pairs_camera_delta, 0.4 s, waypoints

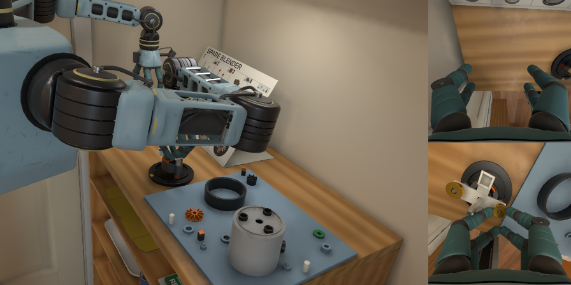R -103 28 1015, -11 90 43, 84 32 -45, 17, tips 19 -16 130, 19 16 131, -19 6 128, -19 -6 127. L -213 -169 1244, -10 90 43, 52 42 -75, 91, tips 18 53 131, 19 -54 131, -19 -53 131, -19 53 131. Base. Camera 577, 10 -89 -44

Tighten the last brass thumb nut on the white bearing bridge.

R: position x=+18 y=+2 z=-1 rotation rx=+6.0 ry=-49.6 rz=-24.3 grip=+5 thumb thumb_x=+0 thumb_y=-3 thumb_z=+0 index index_x=+0 index_y=+2 index_z=+0 middle middle_x=+0 middle_y=+2 middle_z=+0 ring ring_x=+0 ring_y=-3 ring_z=+0 | L: position x=+0 y=+0 z=+0 rotation rx=+0.0 ry=+0.0 rz=+0.0 grip=+1 index index_x=+0 index_y=+0 index_z=+0 middle middle_x=+0 middle_y=+0 middle_z=+0 ring ring_x=+0 ring_y=+0 ring_z=+0 | base forward=+0 left=+0 turn_left=+0.0
